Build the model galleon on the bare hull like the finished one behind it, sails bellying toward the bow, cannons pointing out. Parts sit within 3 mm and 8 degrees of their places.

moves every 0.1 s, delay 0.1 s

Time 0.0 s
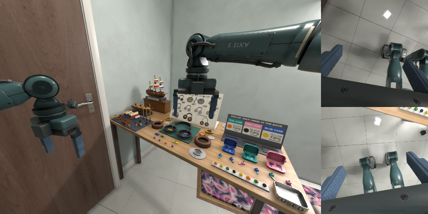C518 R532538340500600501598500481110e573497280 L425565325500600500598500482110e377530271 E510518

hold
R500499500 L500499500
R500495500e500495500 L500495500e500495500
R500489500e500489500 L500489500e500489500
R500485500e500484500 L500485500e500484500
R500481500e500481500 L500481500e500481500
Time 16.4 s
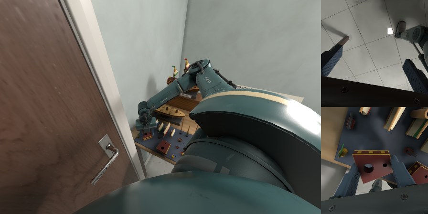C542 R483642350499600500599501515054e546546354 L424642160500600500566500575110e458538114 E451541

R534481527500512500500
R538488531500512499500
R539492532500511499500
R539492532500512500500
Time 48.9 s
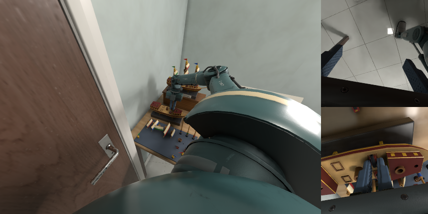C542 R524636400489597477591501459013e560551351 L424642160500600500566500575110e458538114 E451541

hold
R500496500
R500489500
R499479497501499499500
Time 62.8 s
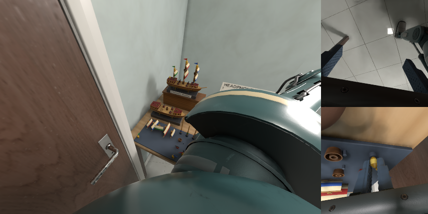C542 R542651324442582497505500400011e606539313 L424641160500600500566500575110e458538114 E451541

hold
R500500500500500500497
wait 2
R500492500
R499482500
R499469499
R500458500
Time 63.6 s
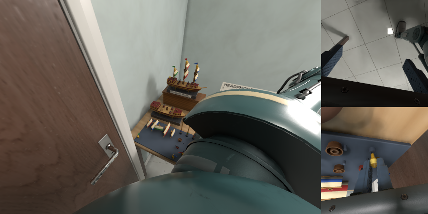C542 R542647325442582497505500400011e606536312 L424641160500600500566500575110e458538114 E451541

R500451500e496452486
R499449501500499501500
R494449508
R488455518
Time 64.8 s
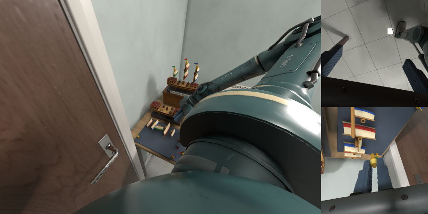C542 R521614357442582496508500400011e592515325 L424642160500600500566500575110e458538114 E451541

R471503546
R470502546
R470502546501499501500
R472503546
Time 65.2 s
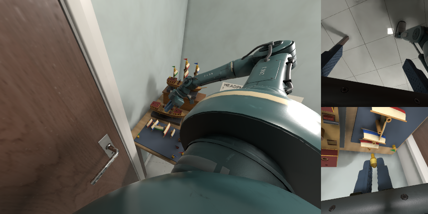C542 R509615377443582494509499400011e586531336 L424642160500600500566500575110e458538114 E451541

R473503546
R472503546
R470503546
R470503543
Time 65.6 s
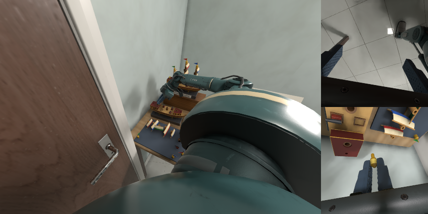C542 R497617398442581494509499400011e574562342 L424642160500600500566500575110e458538114 E451541

R478506529502499499500
R488508515
R496505506
R499501502
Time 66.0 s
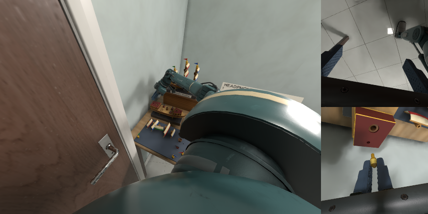C542 R488620411443582494509499400011e555570347 L424642160500600500566500575110e458538114 E451541

hold
hold
R500500501
R500501501501500501500
R500502501502500502500
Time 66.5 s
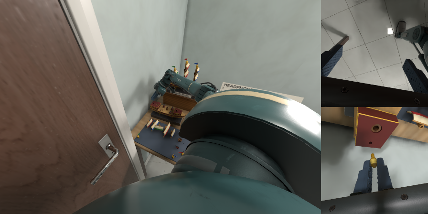C542 R488621411443582495509500400011e554570348 L424642160500600500566500575110e458538114 E451541

R501502501503500501500
R501502500502499501500
R500503500
R499506500500500500500
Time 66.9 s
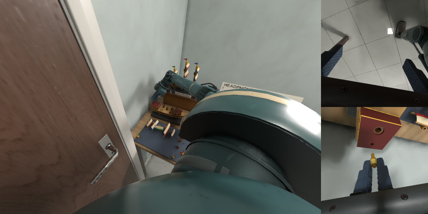C542 R488621412441581497510504401011e556571347 L424642160500600500566500575110e458538114 E451541

R500506500
R500505500
R500505500
R500506500
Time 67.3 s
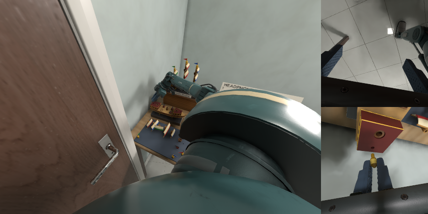C542 R488624412441581497510504401011e555571347 L424642160500600500566500575110e458538114 E451541

R500506500
R500505500
R500505500
R500505500
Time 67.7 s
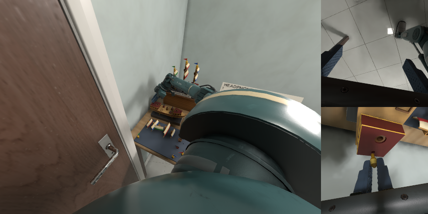C542 R488626412441581497510504401011e554572347 L424642160500600500566500575110e458538114 E451541

R500505500
R500506500
R500505500
R500504500
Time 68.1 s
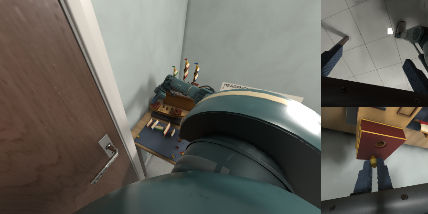C542 R488629412441581497510504401011e553573346 L424642160500600500566500575110e458538114 E451541

hold
hold
R500501500500500500509
hold
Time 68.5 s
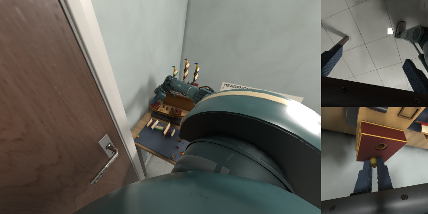C542 R488629412441581497510504401011e553574346 L424642161500600500566500575110e458538114 E451541

hold
hold
R500496500
R500489500
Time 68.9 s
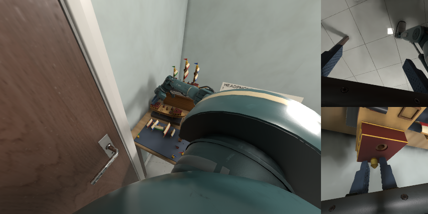C542 R488630412441581497510504401020e553574346 L424642160500600500566500575110e458538114 E451541

R503483495500502499500
R508481485500504496500
R515488473500506493500
R521497462500508492500
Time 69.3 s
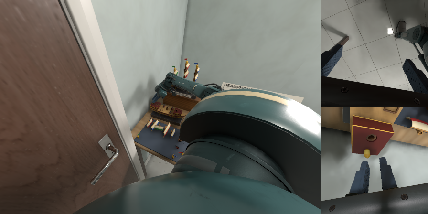C542 R491623407444583500506504400020e560570346 L424642160500600500566500575110e458538114 E451541

R524504456499509492504
R524505453499509491500
R523505453499508491500
R524505453498508491500
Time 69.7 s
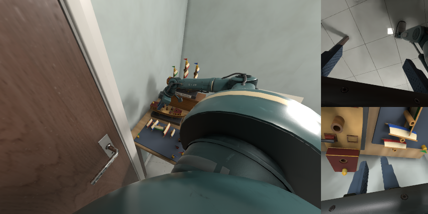C542 R501624388457590507493504400024e580555340 L424642160500600500566500575110e458538114 E451541

R524505453497509491500
R524505453497509491500
R524505453497509491500
R524505454497509491500
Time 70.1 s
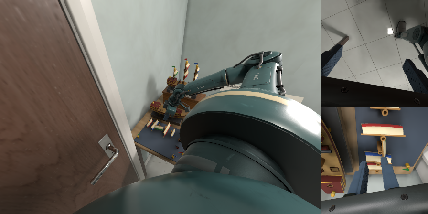C542 R511626367471595509480503402024e585535337 L424642160500600500566500575110e458538114 E451541

R524505454496509492500
R524505452496509492500
R524509453496510491500
R523515456496510491500
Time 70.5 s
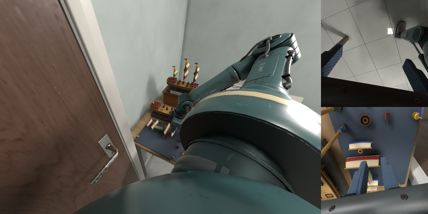C542 R522629346484598507467501406024e585524335 L424642160500600500566500575110e458538114 E451541

R517526468496509492500
R510539483495509492500
R504541494496507493500
R502532498498504496500
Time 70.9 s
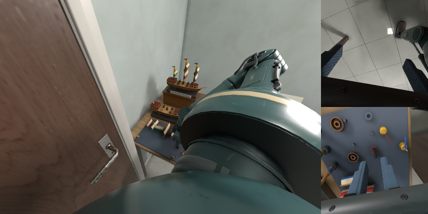C542 R528642334497600502454500411024e585534337 L424642160500600500566500575110e458538114 E451541

R500518499499502498500
R500507499
hold
R500500501
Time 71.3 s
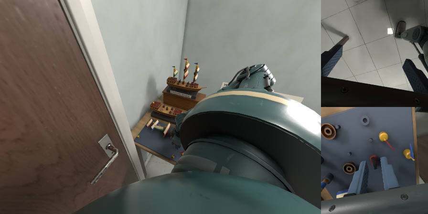C542 R528649334500600501452500413024e585546338 L424642160500600500566500575110e458538114 E451541

hold
R500504500
R500511501
R500513501
R500510500
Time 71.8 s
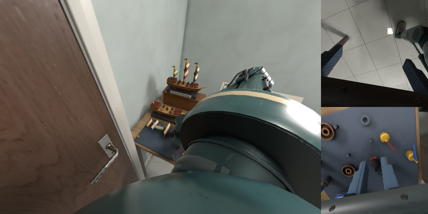C542 R528653334500600501451500413024e585548338 L424642160500600500566500575110e458538114 E451541

R500505499
hold
hold
R500500500500500500485
hold
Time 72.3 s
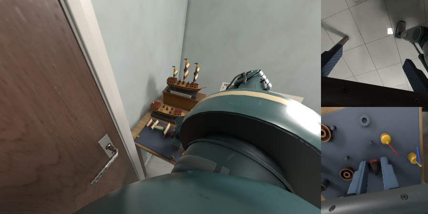C542 R528654334500600501452500413024e585550337 L424642160500600500566500575110e458538114 E451541

hold
hold
hold
R499500501500500500497
hold
